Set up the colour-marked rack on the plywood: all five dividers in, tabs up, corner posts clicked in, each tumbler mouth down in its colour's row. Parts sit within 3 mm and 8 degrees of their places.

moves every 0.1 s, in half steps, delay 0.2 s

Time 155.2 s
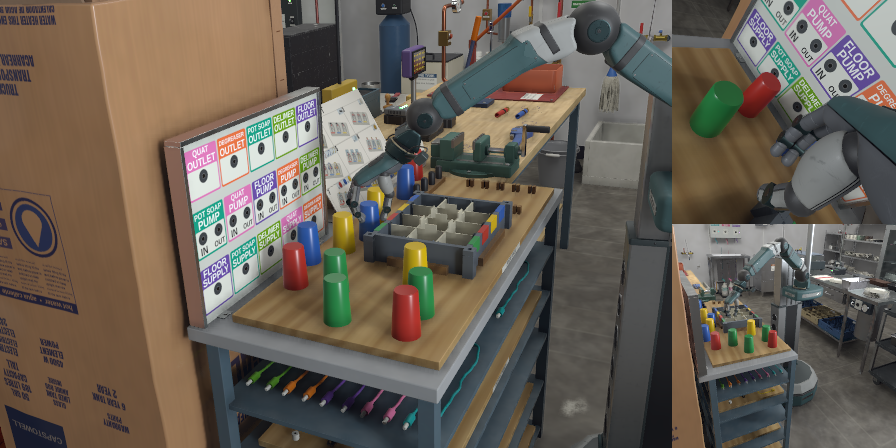C521 R520630616501600500401501517030t515525625i524569625m507570625e628538607

B439506432
B444505437
B449505443
R499498497 B455504451
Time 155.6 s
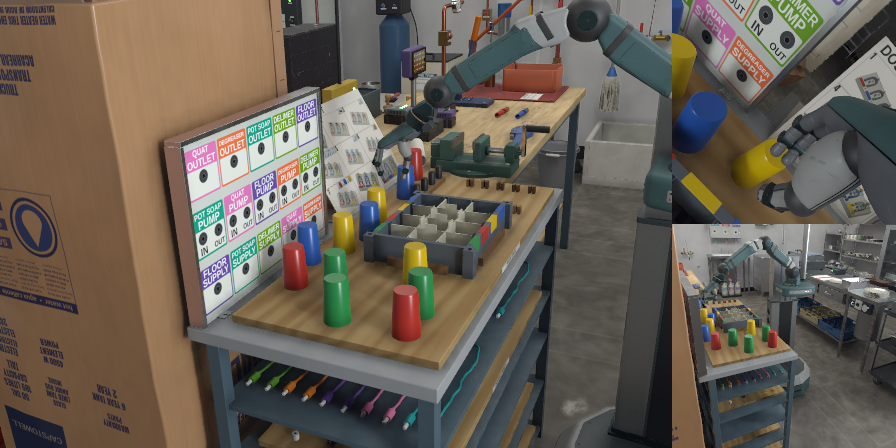C521 R540630680501600499408501539030t515525625i524569625m507570625e642538646

B461503460
R499500497 B467503469
R501500498 B475502476
B483502487
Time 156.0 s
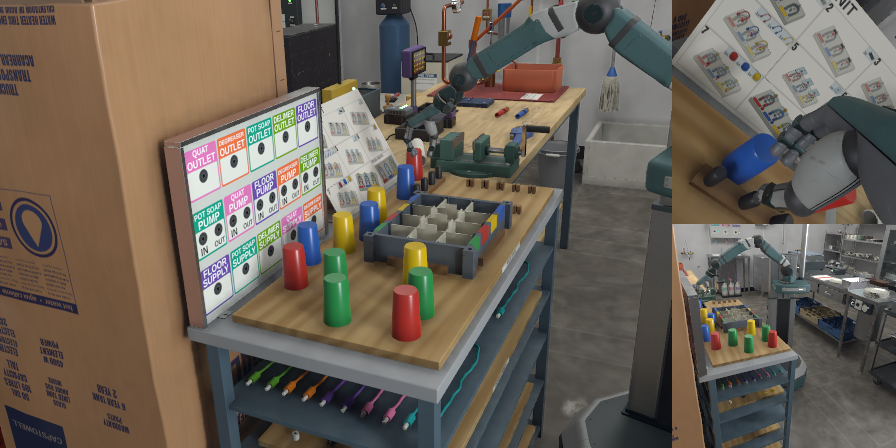C521 R559630717501600499414501552030t515525625i524569625m507570625e653538665

R497500495 B490502496
hold
hold
hold
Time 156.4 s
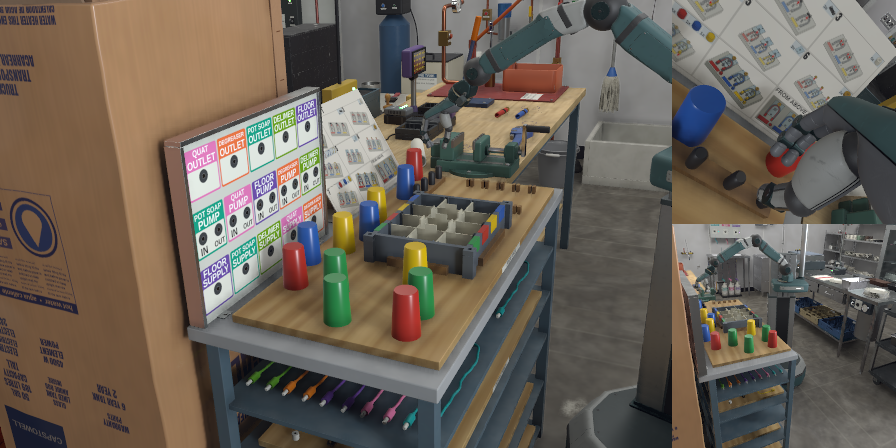C521 R570630733500600499418501557030t515525625i524569625m507570625e661538675

hold
hold
hold
hold
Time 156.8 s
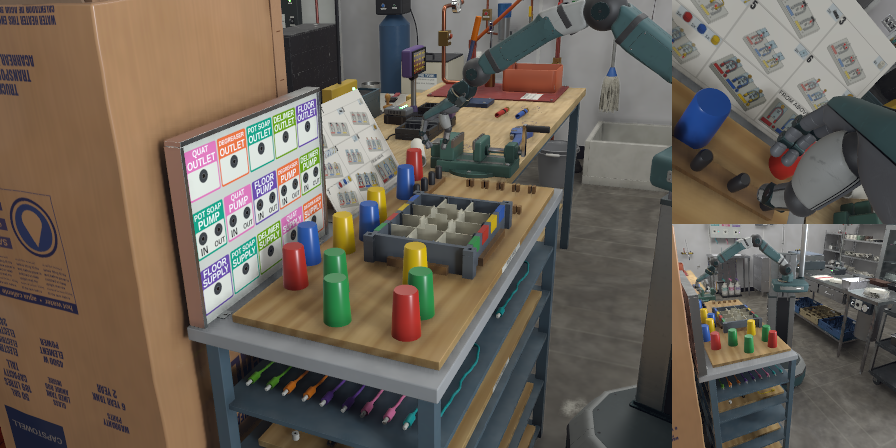C521 R570630731501600499417501556030t515525625i524569625m507570625e661538675

hold
R495516503 B500500500
R490536505
R484552505
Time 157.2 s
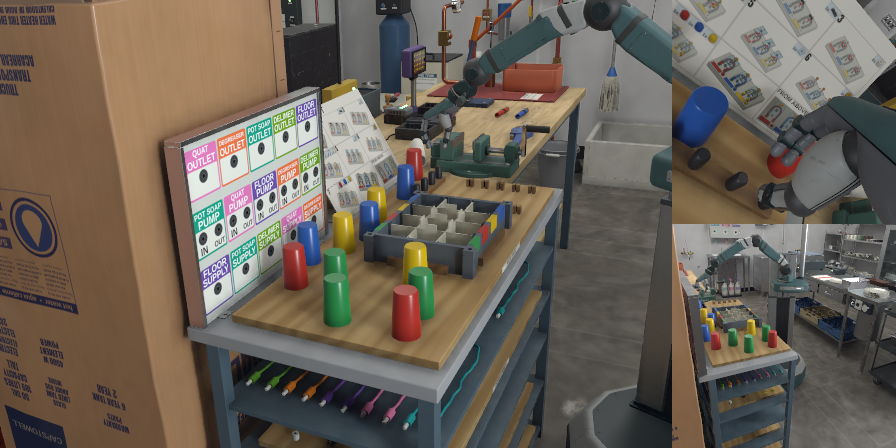C521 R570630732500600499417501557030t515525625i524569625m507570625e660538675

R484560505
R491552503502498501500
R496540501
R500520500
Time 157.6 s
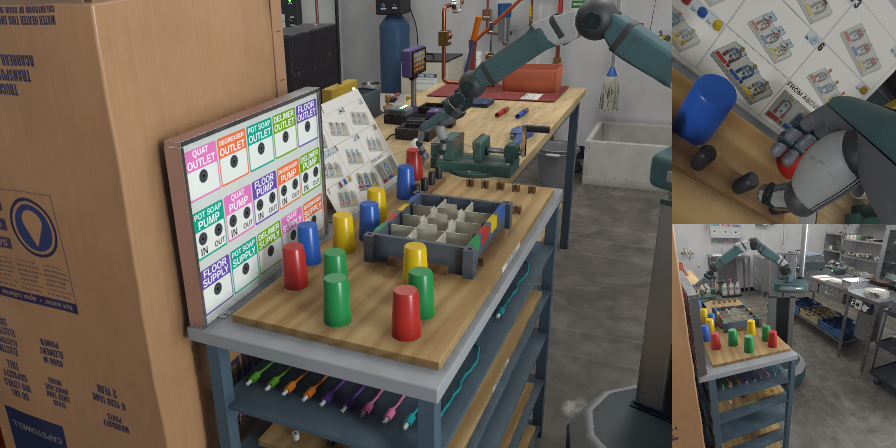C521 R567640733501600499417501556030t515525625i524569625m507570625e656544677

R500506500
hold
hold
R501518498
R501536498
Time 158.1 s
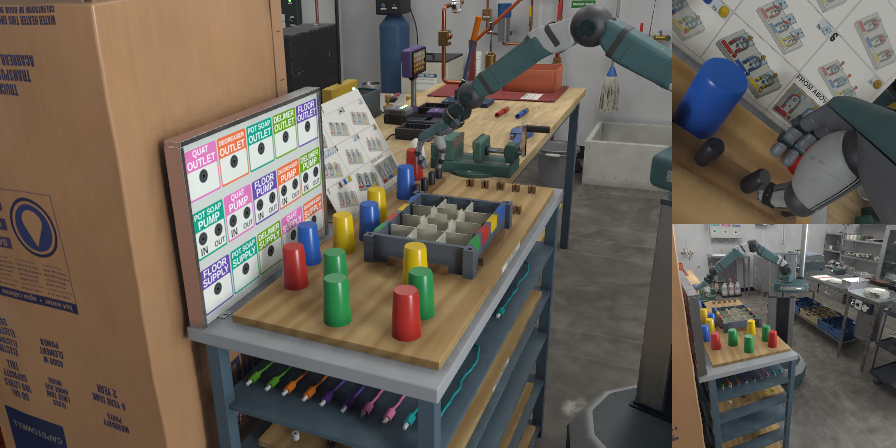C521 R566645733500600500417500556030t515525625i524569625m507570625e655547678

R500544500
R500540500
R500522500499502502500
hold
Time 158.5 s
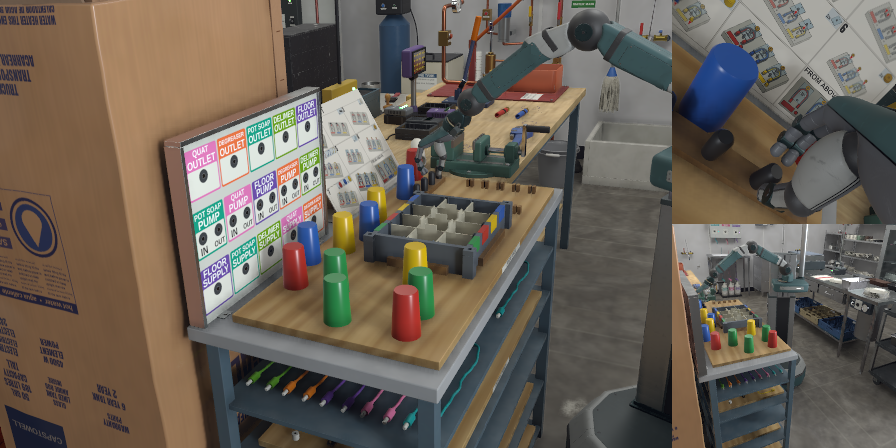C521 R566653733501600500417501556030t515525625i524569625m507570625e653551680

R500500500500500500500
Rt500507500i500495500m500495500
hold
Rt500506500i500495500m500495500
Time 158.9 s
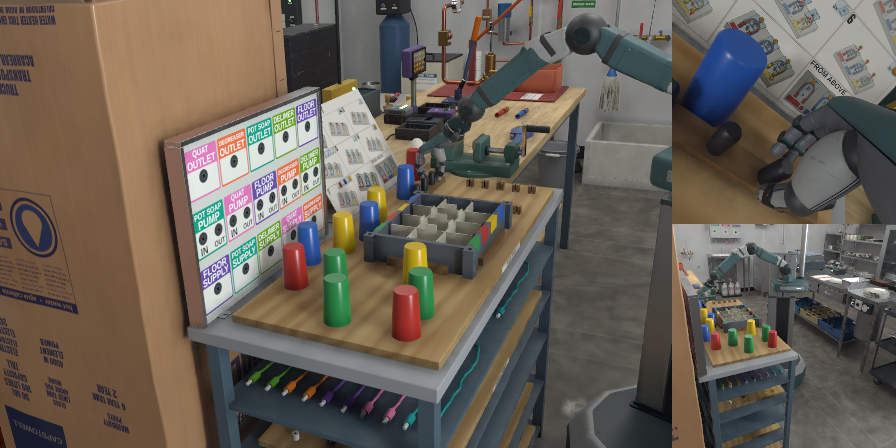C521 R566655733500600500417500556027t515526625i524568625m507568625e652552680

Rt500505500i500495500m500495500
Rt501500500i500495500m500495500
Rt500499500i500495500m500495500
Rt500502499i500499500m500499500
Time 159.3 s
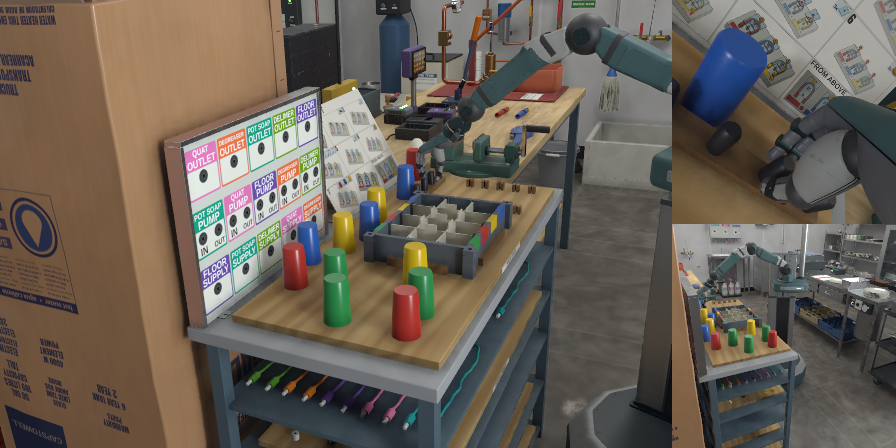C521 R566655733500600500417500556015t515531625i524562626m507562625e652552680

Rt500508498i499499499m499499499
Rt501513497i499498499m499498499
Rt501513496i499495498m500496498
R501494498t501511497m500495498
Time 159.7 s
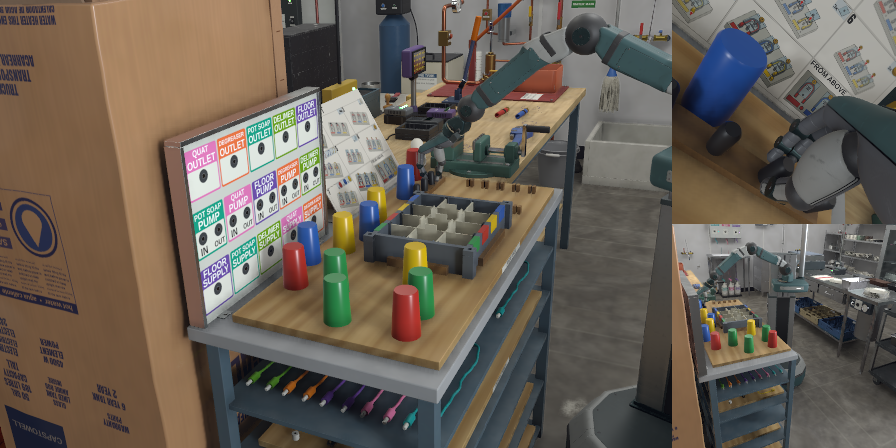C521 R566655733500600500417500556013t515533624i524561625m506561625e652552680

R501472498
R497448495
R493430477500496500500
R486422453500492500500
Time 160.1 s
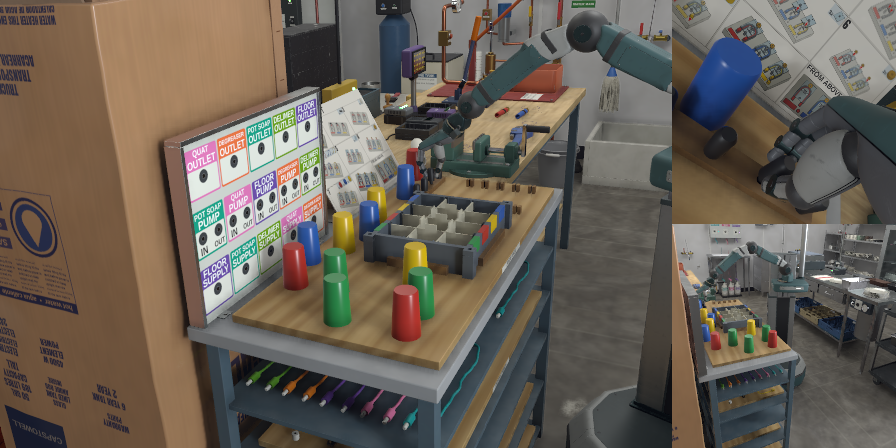C521 R566649733500600500417500556012t515534624i524561625m506561625e654549679

R479436430500488500500
R476458414500486500500
R471476404500484500500
R470488401500482500500
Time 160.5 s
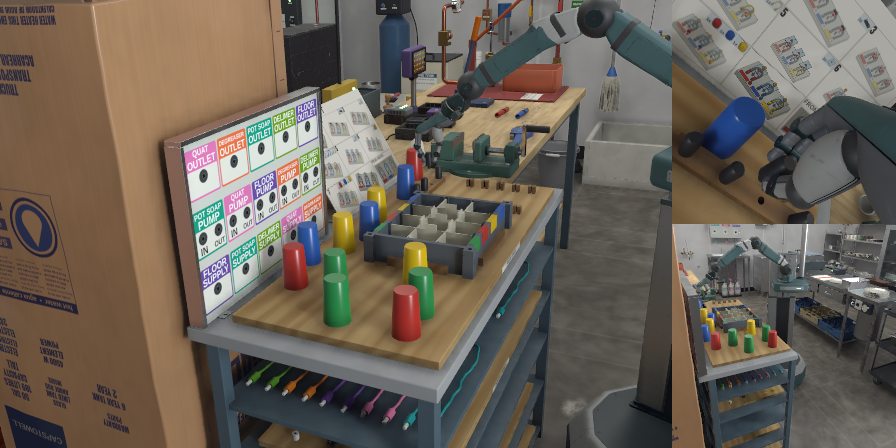C521 R562636719500600500413500549012t515534624i524561625m506561625e656540671

R469496399500482500500
R469500397498484499500
R469502397498484499500
R472504402500484500500
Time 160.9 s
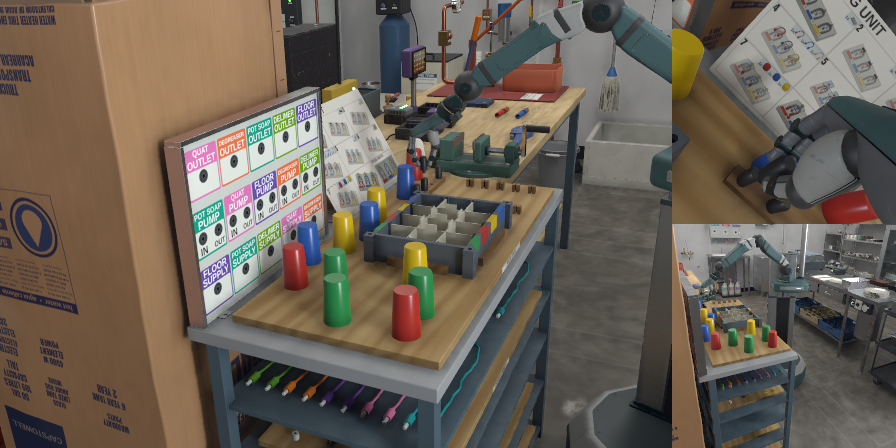C521 R556634698500600500407500538012t515534624i524561625m506561625e654537662

R478512421500486500500
R485520444500490500500
R491514470
R496506488
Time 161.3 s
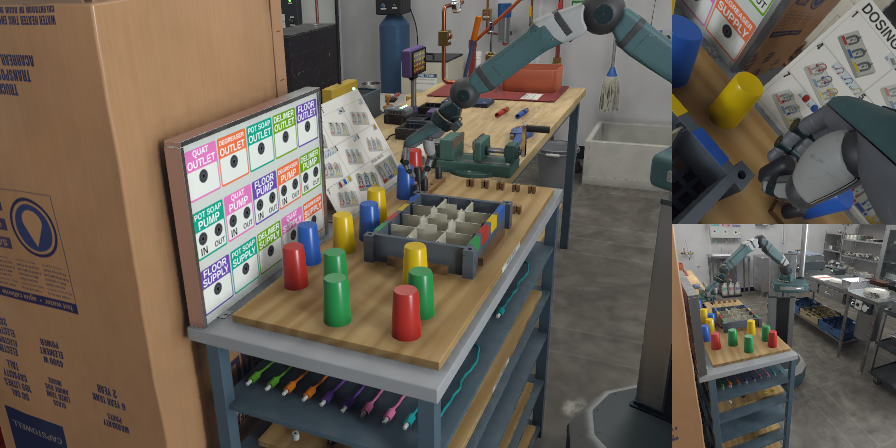C521 R551637682500600500404500528012t515534624i524561625m506561625e652538656

hold
hold
R501504498
R503508499
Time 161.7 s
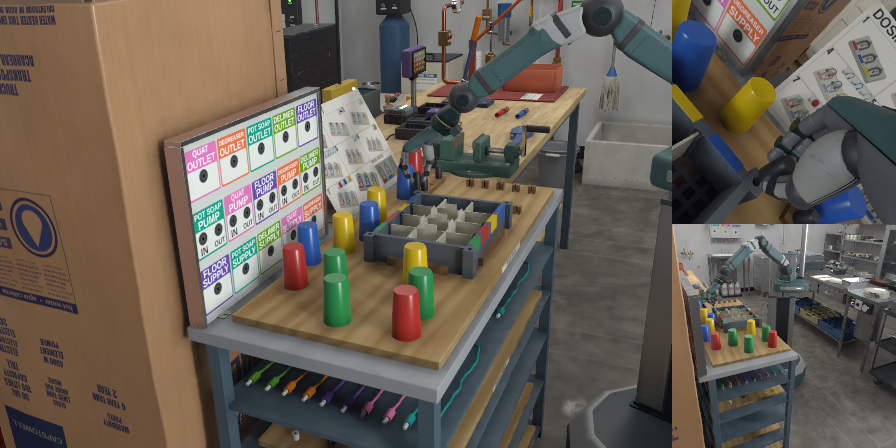C521 R550637680500600500404500527012t515534624i524561625m506561625e651538656

R503510499
R502510501
R500512500
R501512498
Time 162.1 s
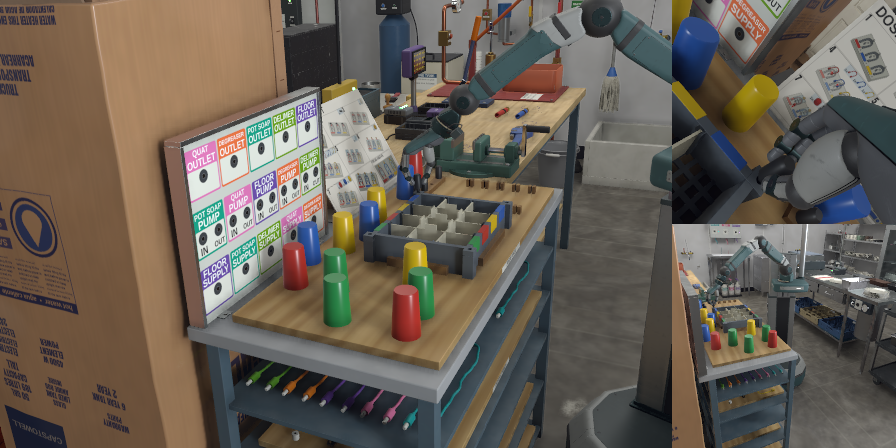C521 R551639680500600500404500527012t515534624i524561625m506561625e651539656

R501508498
hold
hold
hold
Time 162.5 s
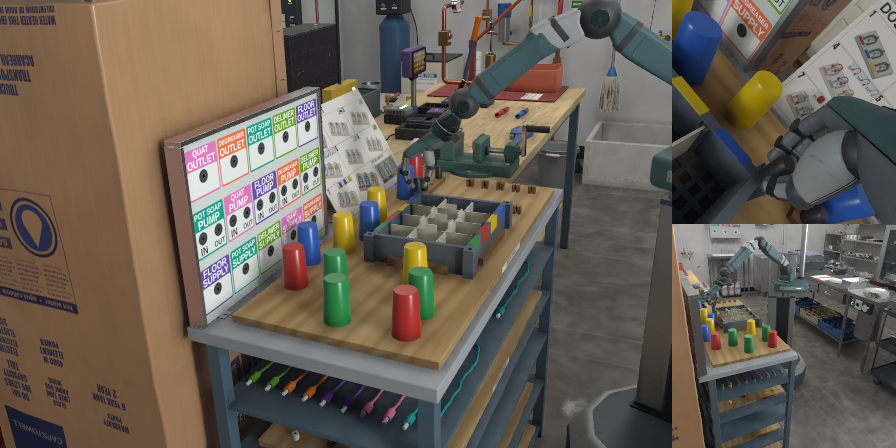C521 R551641680500600500404500527012t515533624i524561625m506561625e650540656

R500508500t502518494i498491497m500491496
R501516498t503529488i497485495m499486493
R501522498t504533485i497484494m499484492
R503528499i498484494
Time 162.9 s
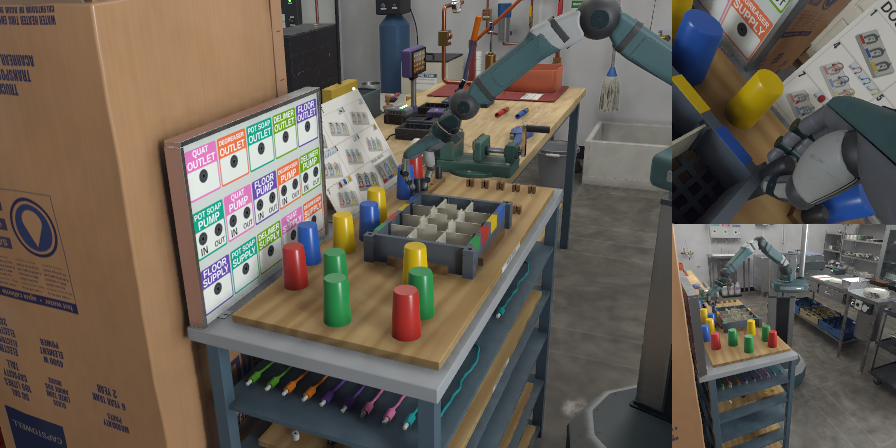C521 R551642680499600500404499527011t514534624i523560625m506560624e650540656

R503534499
R501540498t505534484
R501540498
R501540498
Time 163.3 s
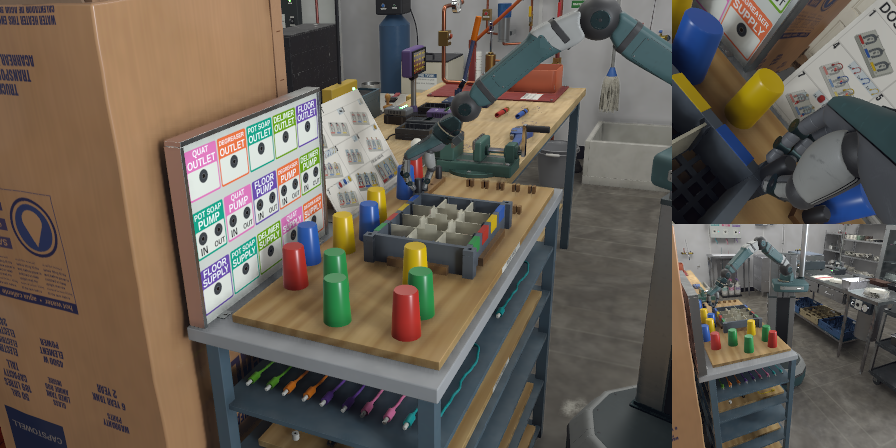C521 R551643680498600500404498528010t514534624i525558625m507560624e649541656

hold
hold
R501528498
R501514498
R501504498
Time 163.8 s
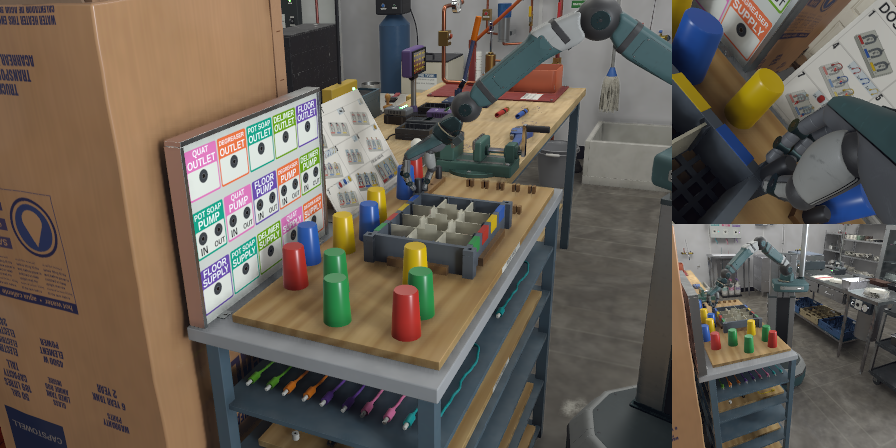C521 R551643680498600500404498528010t514534624i525558625m507560624e649541656

R501494498
R501494498
R501494498
hold
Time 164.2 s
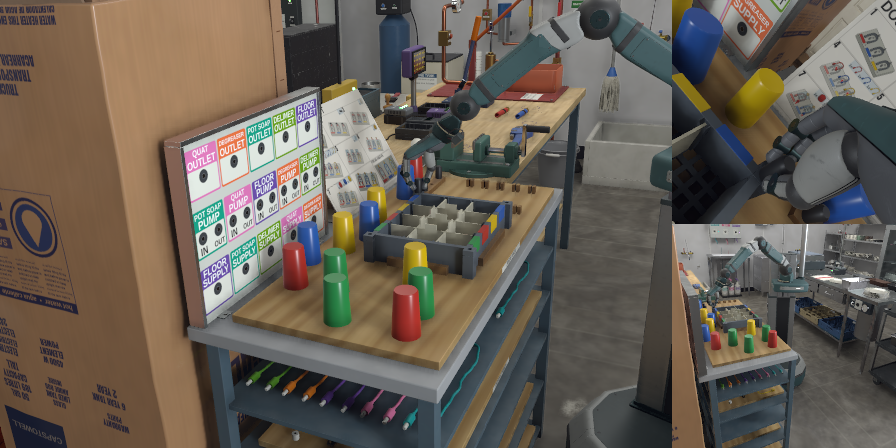C521 R551642680500600500404500528010t514534624i525559625m507560625e650540656

hold
R501498498
R501500498t503526490i497488496m499488495
Rt501509498i499496499m499496499
R501502498t500499500i500501500m500501500
R501502498t500497500i500503500m500503500
Rt500496500i500505500m501505500
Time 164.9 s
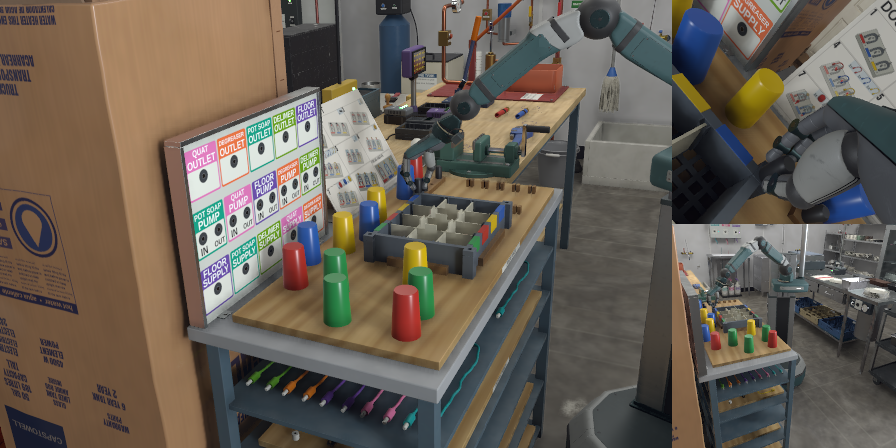C521 R551642680499600500404500528012t514533625i525560625m507561625e650540656

Rt501494500i500507500m500507500
Ri499504500m500506500
Rt501498500m499501500
R500494500
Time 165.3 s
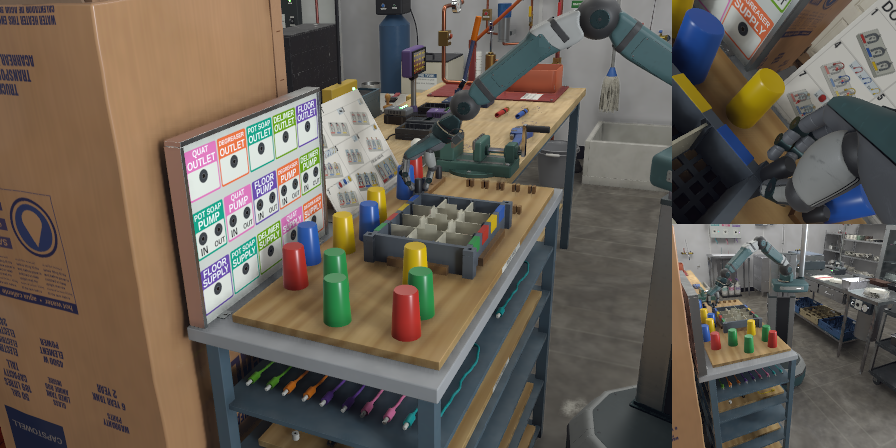C521 R551642680500600500404500527024t514528625i525566625m507567625e650540656

R500470500
R504442508t500498500i500503500m500501500
R514436541500506500500m500502500
R525448576500514500500i500502500
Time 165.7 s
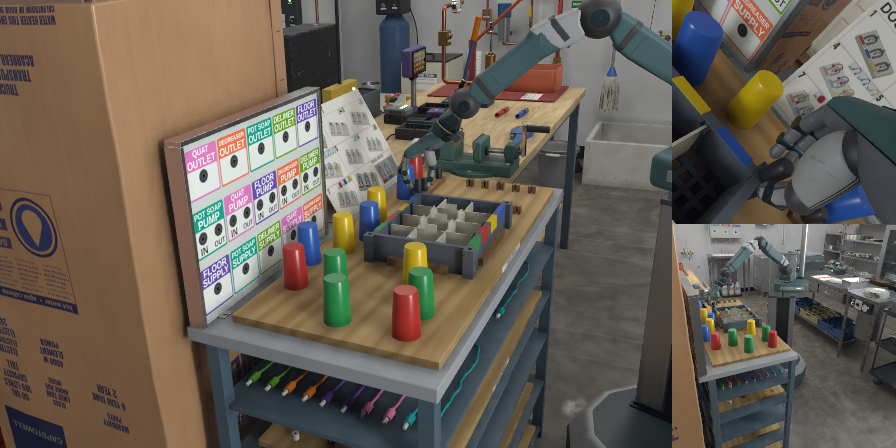C521 R551638680500600500404500527025t515527625i524567625m506567625e652537655

R530470599500518500500
R534486606500518500500
R537496610501518498500
R537500610500518500500
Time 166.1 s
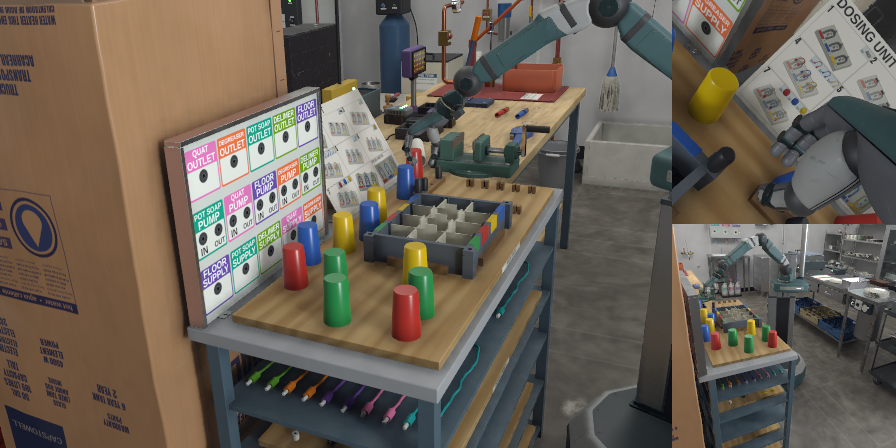C521 R556629696500600500407500537029t515525625i524569625m506569625e657534662

R536502611500520500500
R536504611500520500500
R537512610500518500500
R536524605502516501500
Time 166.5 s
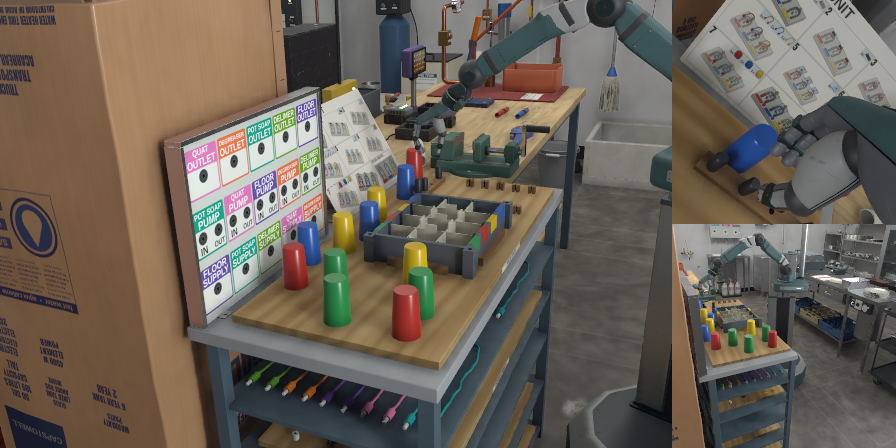C521 R563628716500600499412500548029t515525625i524569625m506569625e659535668

R532542599502516501500
R528560585500514500500
R519566555
R510558527502504501500
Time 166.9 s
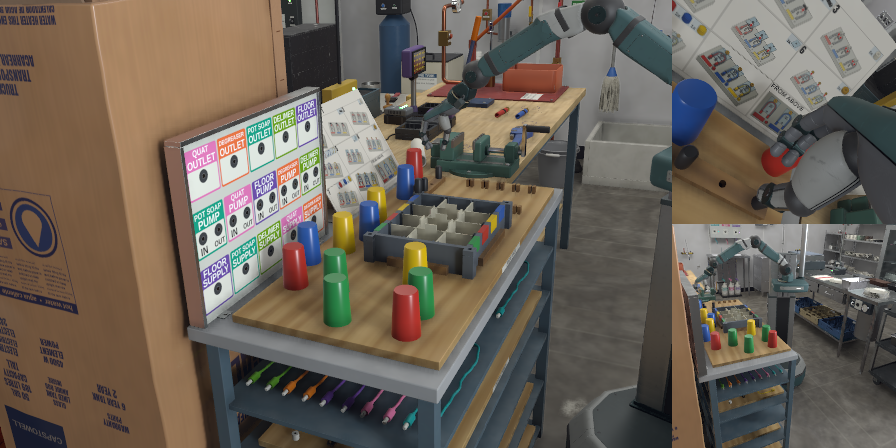C521 R571635740500600499420500560029t515525625i524569625m506569625e659544680

R505536510
hold
hold
hold
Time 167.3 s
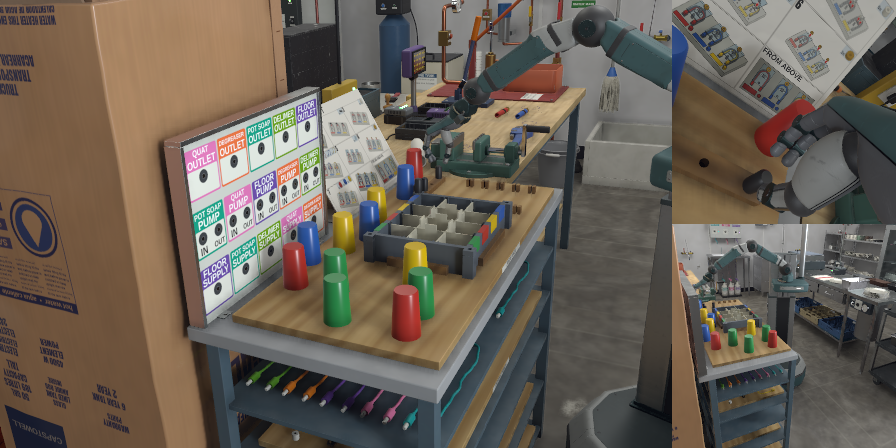C521 R573646746500600500422500563029t515525625i524569625m506569625e658548683

R502518501
R501536503
R499544502
R499538502
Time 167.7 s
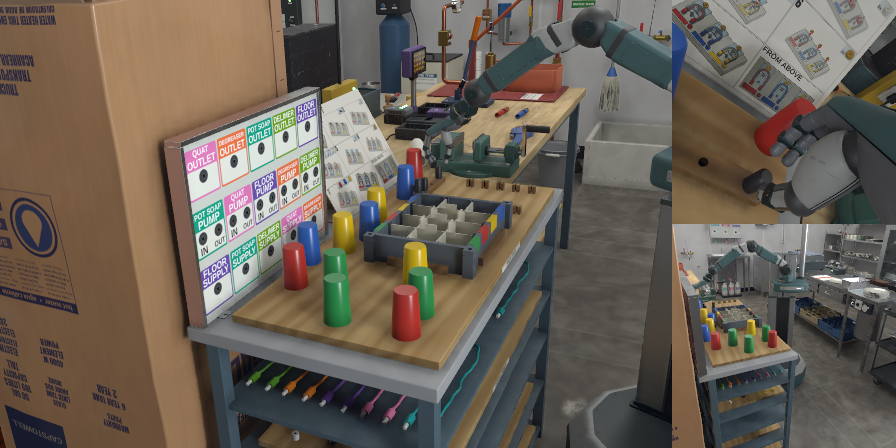C521 R573647746500600500422500563029t515525625i524569625m506569625e657549684

R500524500
R500506500500500500500
hold
Rt500506500i500495500m500496500
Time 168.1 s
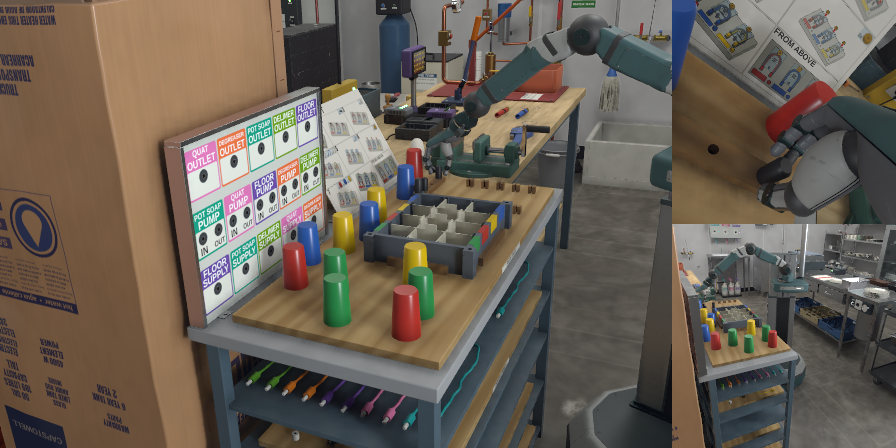C521 R573655747500600500422500563029t515525625i524569625m506569625e656553685

hold
Rt500506500i500495500m500495500
Rt500505500i500495500m500495500
Rt500505500i500495500m500495500
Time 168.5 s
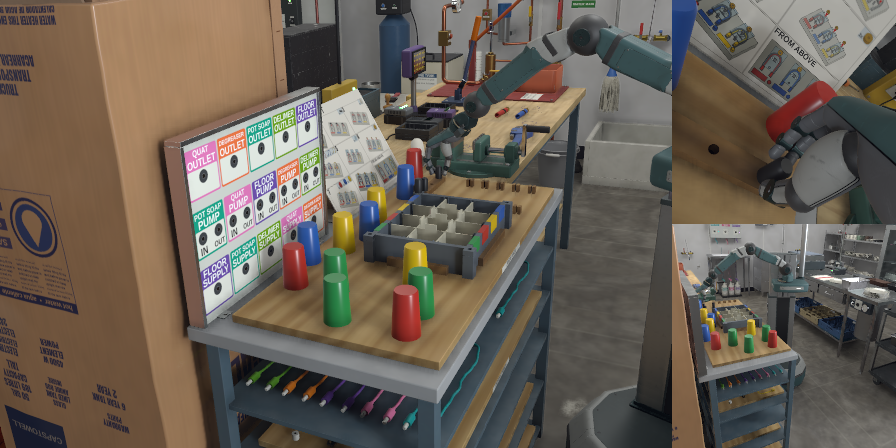C521 R573655746500600500422500563019t515530625i524564625m506565625e656553685

Rt500500499i500494500m500495500
Ri500499499m500495500
Rt501505499i499498499m500500499
Rt501510498i499497499m500500499
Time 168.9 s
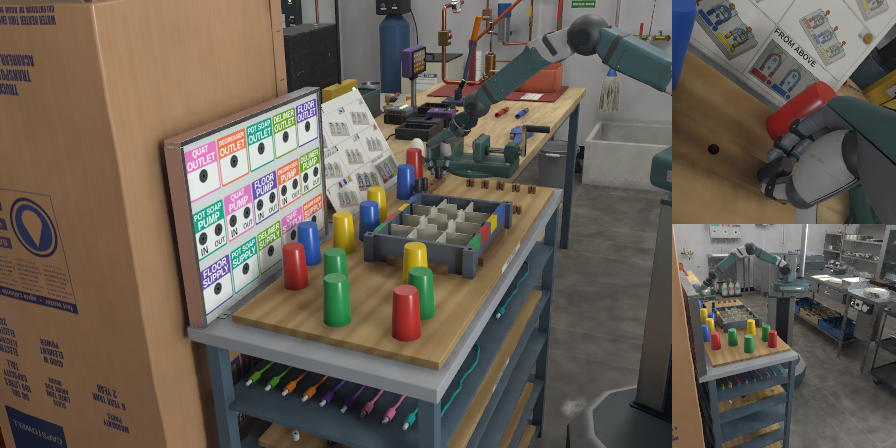C521 R573655746500600500422500563015t515530624i524560626m506560625e656553685

Rt501513497i499495499m500498499
R500496500t501509498i499495499m500497499
R501470498
R503442492500498500500i499494498
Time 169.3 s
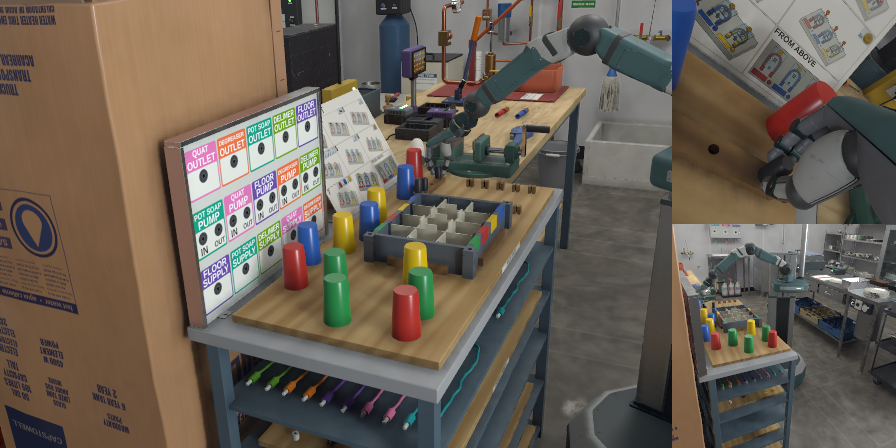C521 R573654746500600500422500563013t515533624i524561626m506561625e656553685

R511424468500496500500t501509498
R520422441500494500500m500496498
R526438418500492500500t502510497
R530460405498490499500t502511497i499494498
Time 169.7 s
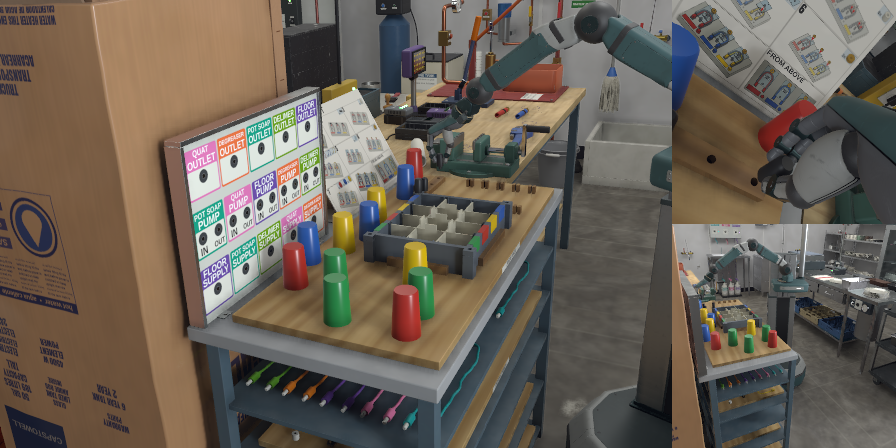C521 R576640740500600500421500561013t514533625i524561626m506561625e661541679

R531480396499488497500
R532492393499486497500
R533496391498486499500
R533498389498486499500
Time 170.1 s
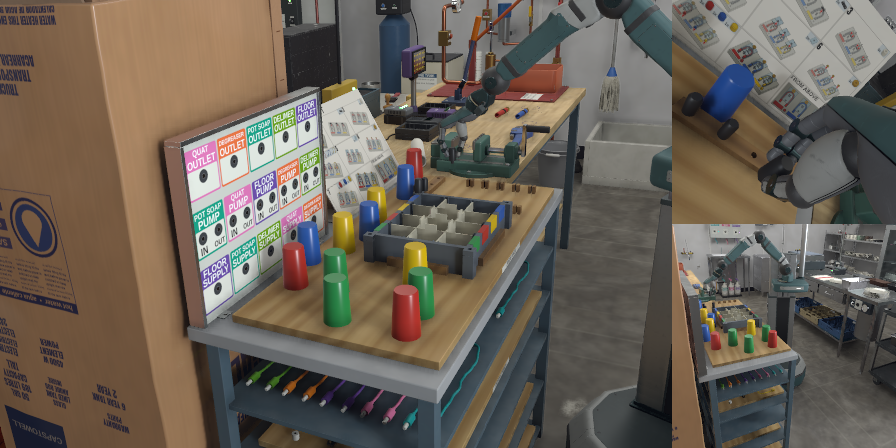C521 R581634722500600500416500555012t515533625i525561626m507560625e666531671

R533500389498484499500
R531500390498484499500
R531500390498484499500
R531500390500482500500
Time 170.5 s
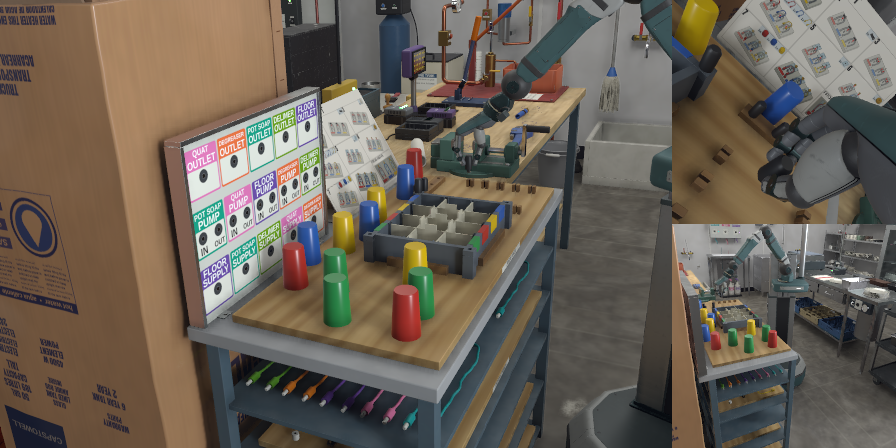C521 R589634695500600500410500544012t515533625i525561626m507560625e674520658

R531500388500480500500
R531500388499480497500
R531502388499478497500
R530506392498478499500
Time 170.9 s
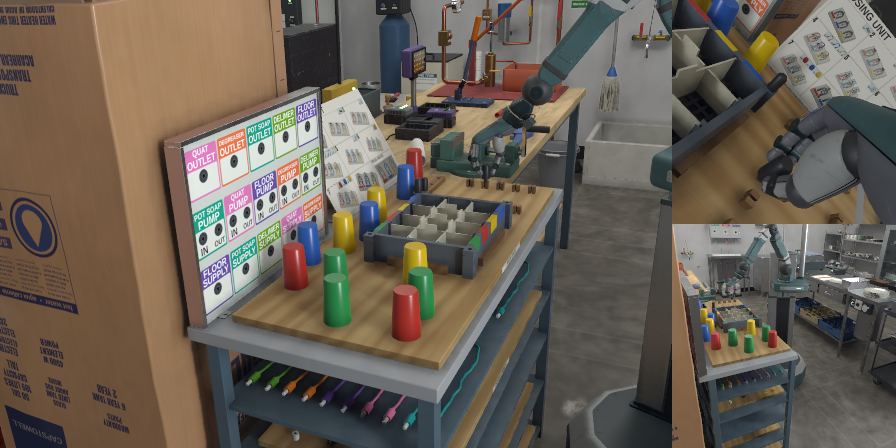C521 R596634673500600500405500531012t515533625i525561626m507560625e680515649

R524514411500482500500
R517520436498486499500
R508514465
hold
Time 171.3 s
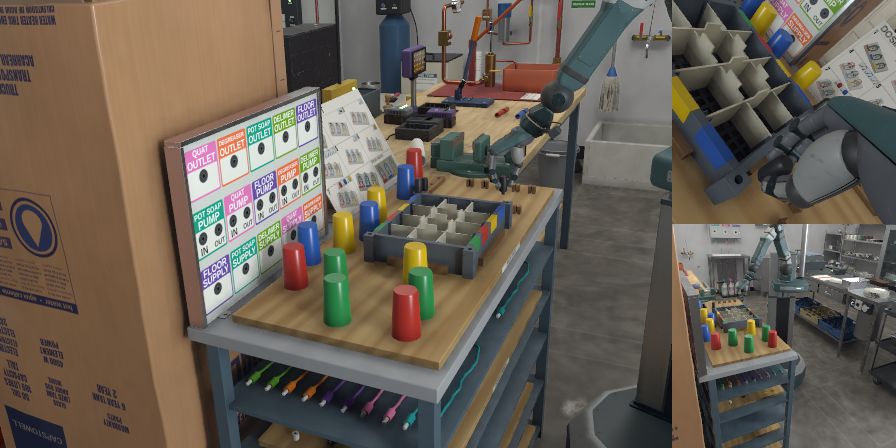C521 R602637655500600501402500517012t515533625i525561626m507560625e683513644

hold
hold
R501506498
R503510499
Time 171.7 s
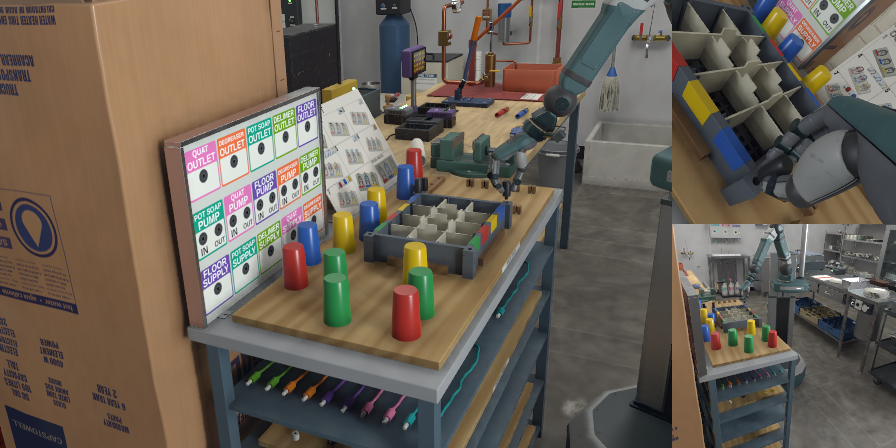C521 R602637653500600500401500517012t515533625i525561626m507560625e682513643

R503510499
R501510498
R500510500
R501512503
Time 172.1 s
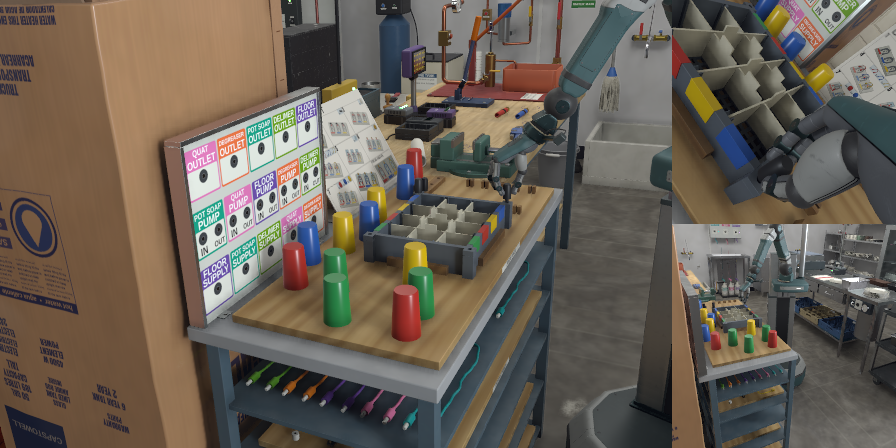C521 R602639652500600500401500517012t515533625i525561626m507560625e681514643

hold
R500510500
hold
hold
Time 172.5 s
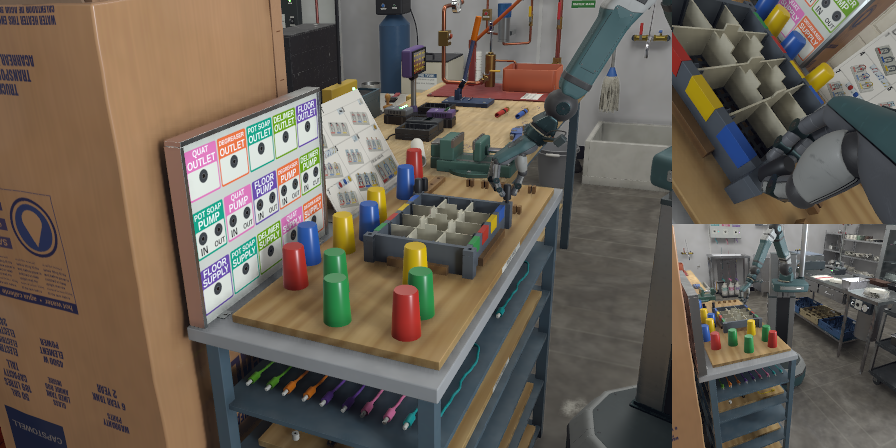C521 R602640653500600500401500517012t514533625i524560625m507560624e680514644

R500500500
R500492500
R500492500
hold
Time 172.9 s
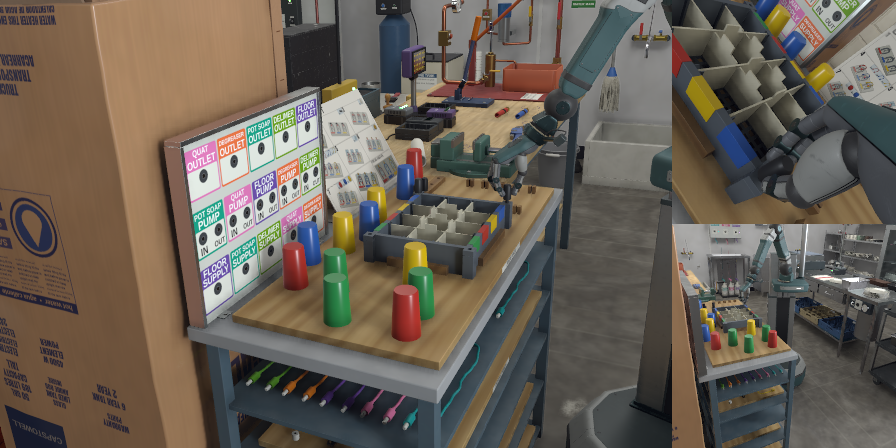C521 R602639652500600500401500517012t515533625i525561625m507560625e681514643

Rt503512497
hold
hold
R499502502
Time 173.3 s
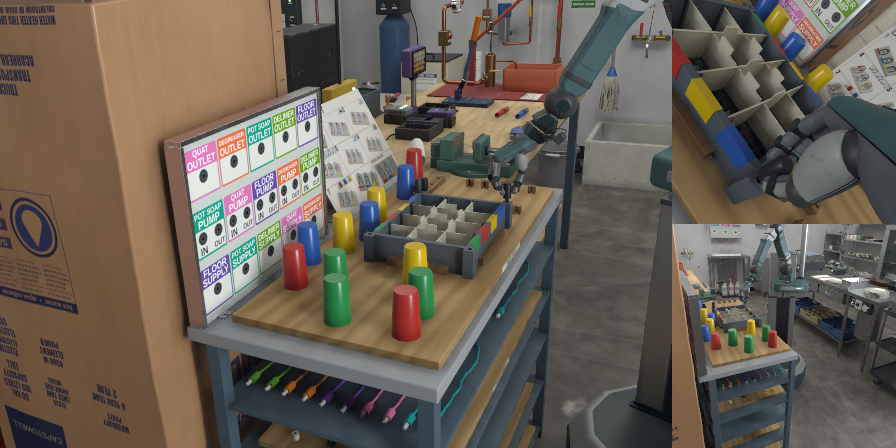C521 R602638653500600500401500517012t515533625i525561625m507560625e681514643

R499504504
R499506502
R500508500
R500510500
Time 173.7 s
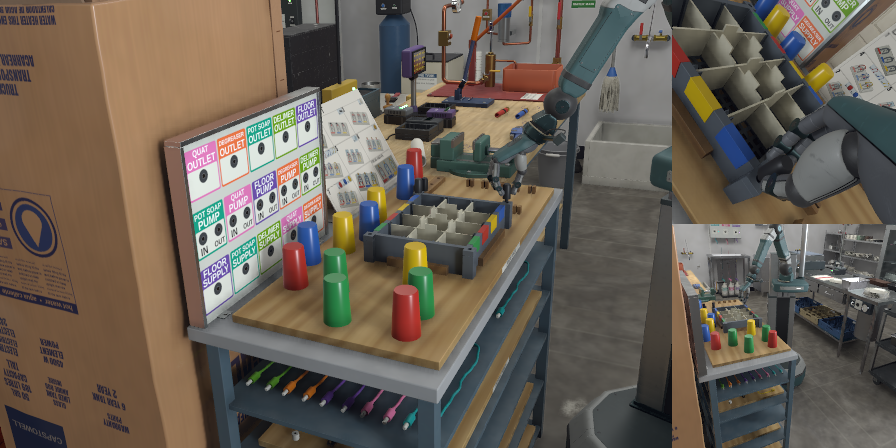C521 R602639653500600500401500517012t516534625i525561626m507560625e681514644

R500512500
hold
R500504500
hold
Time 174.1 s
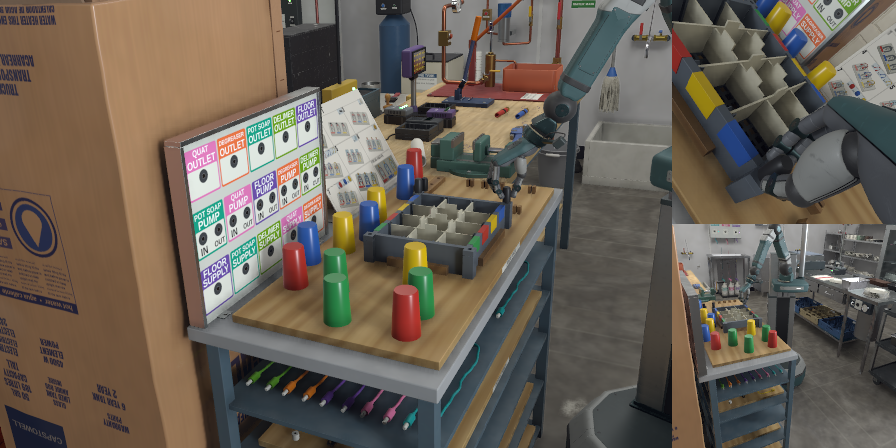C521 R602641653500600500401500517012t515533625i525561626m507560625e679515644

hold
R500508500t502515495i498491497m499495498
R500518500t503525490i497486495m499490496
R500524500t505534484i496482493m499486494
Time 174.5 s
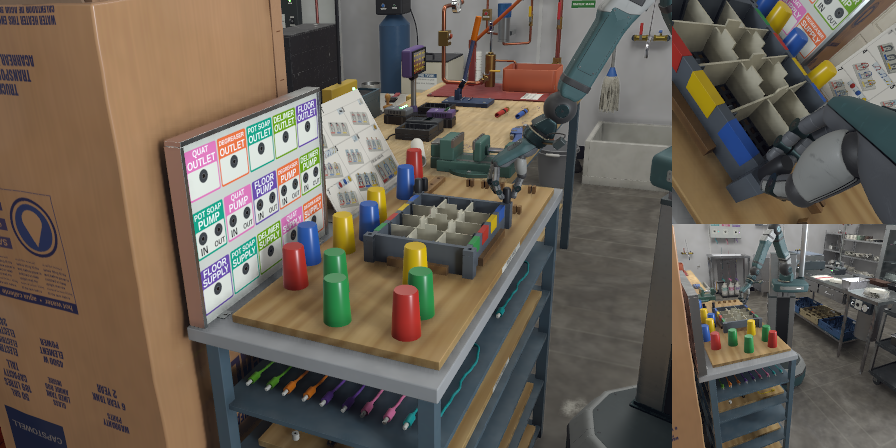C521 R602642653500600500401500517012t515534625i525561625m506560624e678515644

R500530500t505534484
R500536500m499486493
R500542500501500498500t505534484
Rm500487494
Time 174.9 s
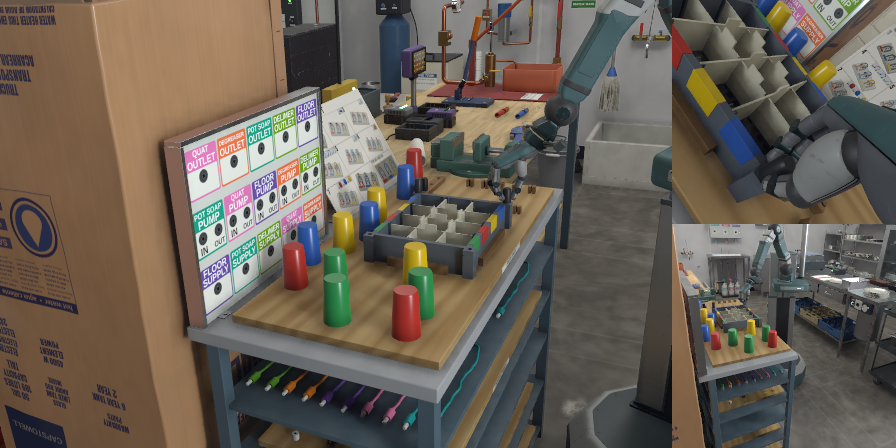C521 R602643653499600500401499517010t514534624i524560625m506559624e677516644

R499540502
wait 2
R500528500
R500516500
R500506500
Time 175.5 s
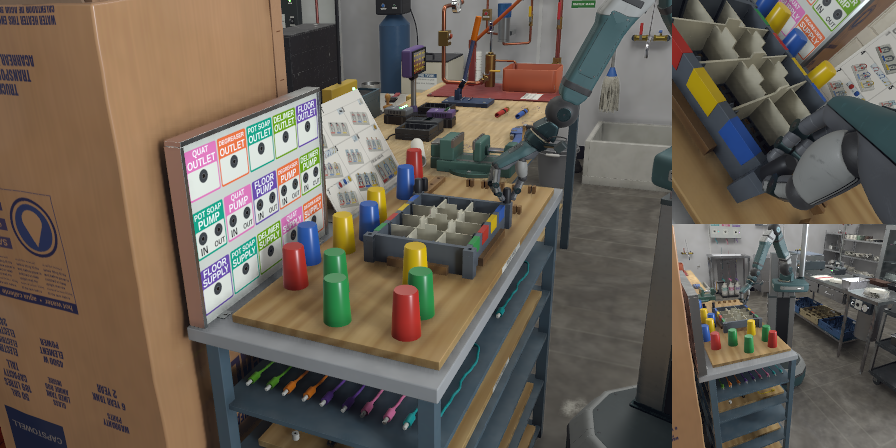C521 R602643653498600500401498517010t514534624i524559625m505558623e677516644

R500498500
R500498500
hold
hold
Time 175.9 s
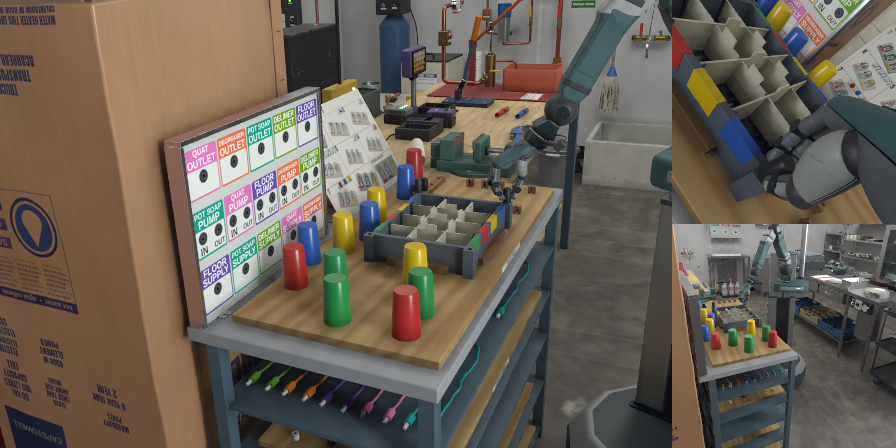C521 R603642653500600500401500517010t514534624i524560625m506559624e678515644

R497502501t504526489i498486495m500489495
R497506501t502518494i498490497m500492497
Rt501507498i499497499m500498499
Rt500499500i499501500m500501500
Rt500498500i500503500m500504500
